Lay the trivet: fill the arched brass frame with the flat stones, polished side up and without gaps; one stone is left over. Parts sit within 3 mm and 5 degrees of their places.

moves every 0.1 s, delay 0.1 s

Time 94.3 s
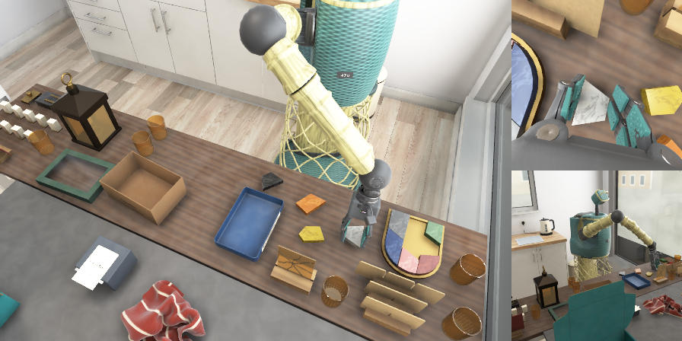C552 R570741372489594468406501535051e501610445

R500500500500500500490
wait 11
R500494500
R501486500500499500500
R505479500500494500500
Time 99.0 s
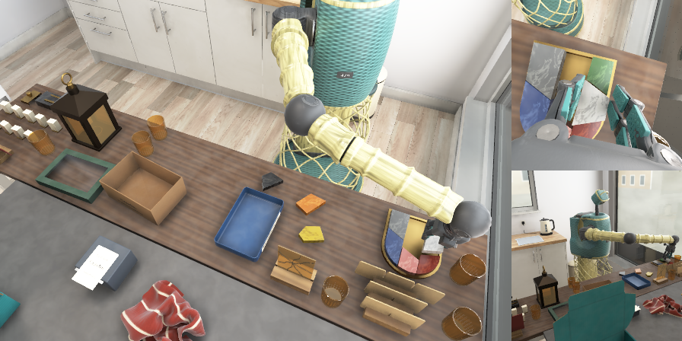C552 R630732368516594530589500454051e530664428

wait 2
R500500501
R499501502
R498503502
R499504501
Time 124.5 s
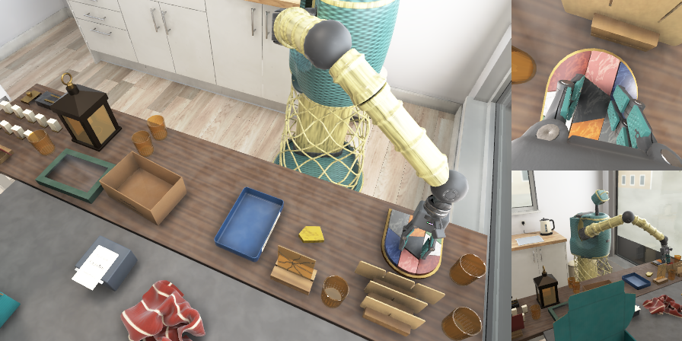C552 R613737362486595473411500546052e540617440

R500500500500500500509
hold
hold
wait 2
R500495501
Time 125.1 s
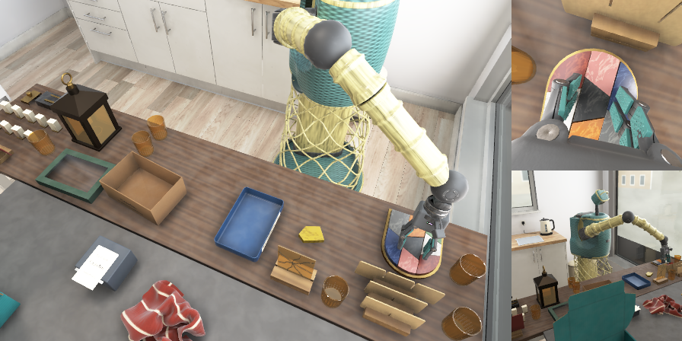C552 R613737362486595473411500546061e540617440

R500488501500500500540
R500476502500500500540
R499467505499500499540
R495462514498499495535
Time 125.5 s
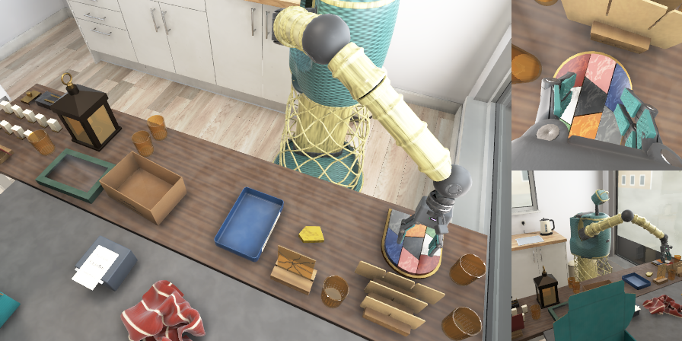C552 R613730363487595473411500546089e539614441

R490463525498499491500
R487464532498498489500
R487467535498498488500
R488474531499499489500
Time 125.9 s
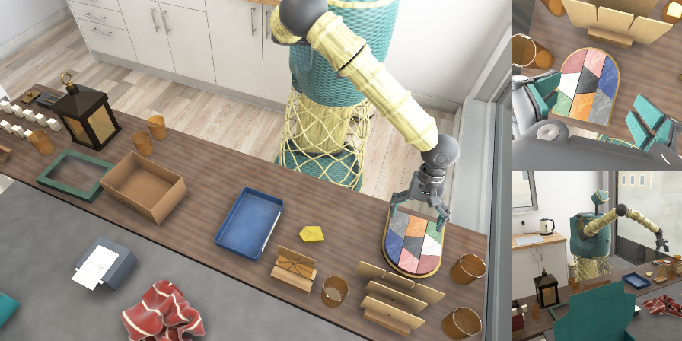C552 R608714374500595469411514543112e525599448

R491481525500499491500
R494488517500499494500
R496492511500499497500
R498496507501499498500
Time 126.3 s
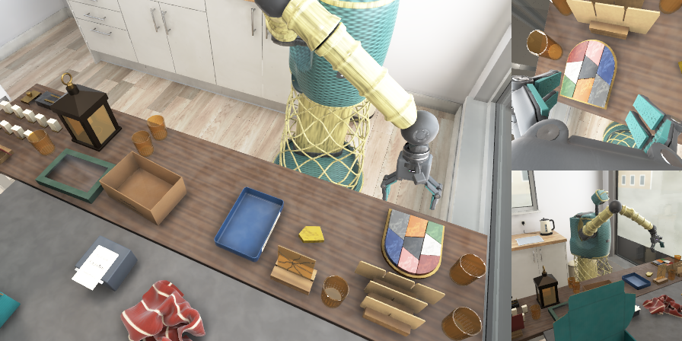C552 R604706383512594468413525542112e510591456

R499498504
R498499502500500499500
hold
R500499501
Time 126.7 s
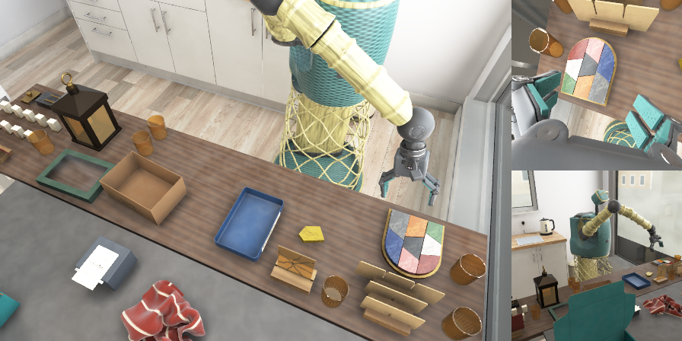C552 R603705385514594468413527541112e506590457

hold
hold
hold
hold
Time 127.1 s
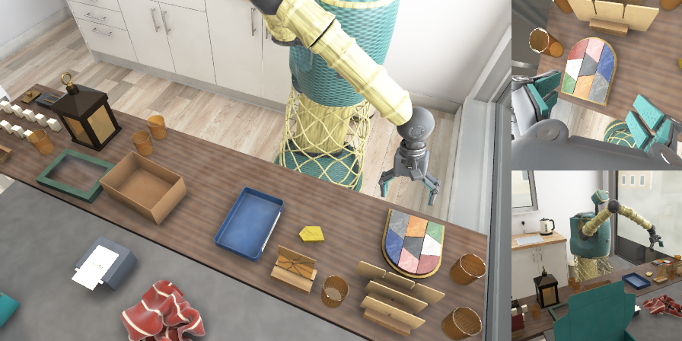C552 R603705385514594469413527541112e506590457

hold
hold
hold
hold
